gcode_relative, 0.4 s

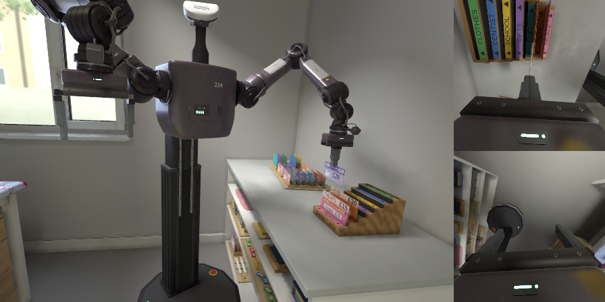R 318 -383 1135, 0 0 -100, 0 -100 0, 110. L 402 439 995, 0 1 -100, -48 -88 0, 0. Base. Camera 856 -441 1198, -79 58 -19, 59 81 4

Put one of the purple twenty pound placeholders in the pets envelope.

T1 G91 G1 X0.0 Y-0.4 Z-0.1
T2 G91 G1 X56.8 Y-49.4 Z-1.1 A0.1 B-0.3 C0.9 S0.0
